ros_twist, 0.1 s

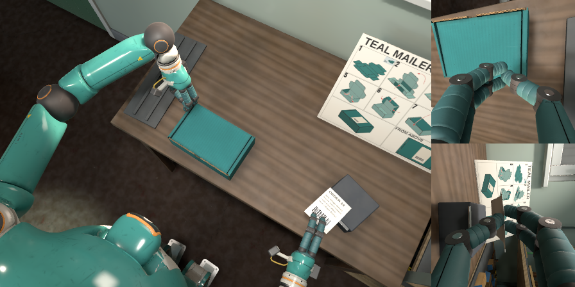R 400 -345 147, 99 7 -9, 9 1 100, 0, tips 0 -6 145, 12 7 146, -12 6 146. L 521 117 159, -19 -26 -94, 16 94 -30, 0, tips 0 6 145, 12 -3 146, -12 -3 146. Base. Camera 244 -221 1042, 23 22 -95, 50 -86 -8

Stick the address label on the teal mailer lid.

right_twist: {linear: {x: 0.028, y: 0.222, z: 0.005}, angular: {x: 0.00, y: 0.06, z: 0.22}}
right_gripper: {position: 0.000}
right_thumb: {thumb_x: 0.000, thumb_y: 0.000, thumb_z: 0.000}
right_index: {index_x: 0.000, index_y: 0.000, index_z: 0.000}
right_middle: {middle_x: 0.000, middle_y: 0.000, middle_z: 0.000}
left_twist: {linear: {x: 0.000, y: 0.000, z: 0.000}, angular: {x: 0.00, y: 0.00, z: 0.00}}
left_gripper: {position: 0.000}
left_thumb: {thumb_x: 0.000, thumb_y: 0.000, thumb_z: 0.000}
left_index: {index_x: 0.000, index_y: 0.000, index_z: 0.000}
left_middle: {middle_x: 0.000, middle_y: 0.000, middle_z: 0.000}
cmd_vel: {linear: {x: 0.000, y: 0.000}, angular: {z: 0.00}}
